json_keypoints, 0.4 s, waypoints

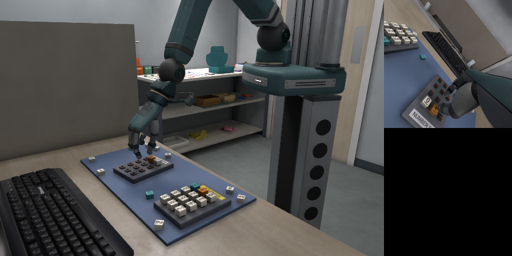R 555 257 61, 2 -9 -100, 84 54 -3, 10, tips 15 29 124, 16 65 126, 6 43 74. Camera 586 1008 365, -21 -93 -30, -98 22 0
{"arm": {"points": [553.1, 267.3, 180.4, 542.7, 248.6, 61.4, 567.6, 264.8, 60.4], "thumb": [15.3, 29.3, 124.4], "index": [15.6, 64.8, 125.7], "middle": [6.5, 43.3, 74.1]}}

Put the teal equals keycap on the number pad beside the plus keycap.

{"arm": {"points": [537.0, 342.6, 185.2, 544.0, 307.6, 69.4, 565.1, 333.6, 67.7], "thumb": [15.3, 26.2, 124.4], "index": [15.6, 66.8, 125.7], "middle": [6.4, 43.4, 73.7]}}
